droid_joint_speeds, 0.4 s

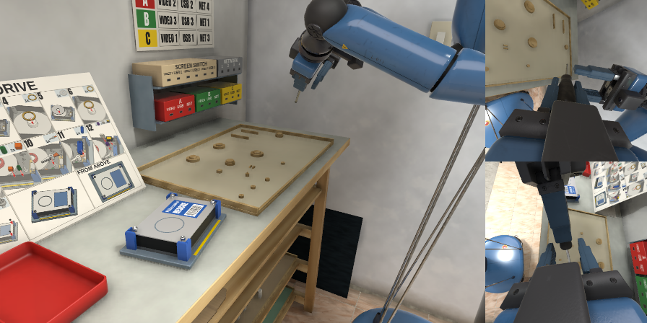R joints -6 -7 124 37 -88 -84, 442 -39 256, 33 65 -69, 91 -1 42, 45. L joints -9 -6 119 46 -83 4, 441 -1 257, 26 -77 -58, -32 -64 70, 30. Torso joints 845. Base. Camera 300 830 360, 31 -88 -36, -94 -34 2

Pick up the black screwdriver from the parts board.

[0.16, -0.01, 0.19, 0.08, -0.23, 0.01, 0.52, 0.00, 0.00, 0.00, 0.00, 0.00, 0.00, 1.00, 0.000, 0.000, 0.000, 0.000]
